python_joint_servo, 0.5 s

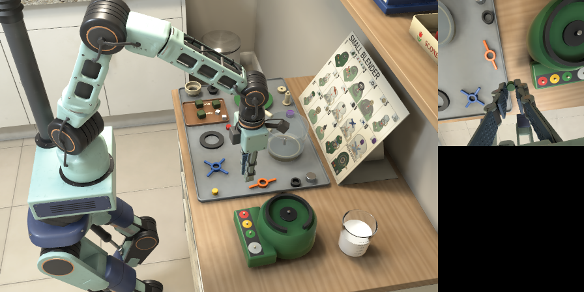R joints 35 19 25 107 -9 56 -14, 464 -109 130, 0 1 -100, 12 -99 -1, 16. Torso joints 335. Base. Camera 246 -964 1080, 12 71 -70, 99 -16 0
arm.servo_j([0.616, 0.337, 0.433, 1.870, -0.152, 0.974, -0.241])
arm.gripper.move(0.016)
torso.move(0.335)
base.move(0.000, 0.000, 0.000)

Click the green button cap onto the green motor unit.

arm.servo_j([0.777, 0.423, 0.336, 1.737, -0.158, 1.013, -0.460])
arm.gripper.move(0.000)
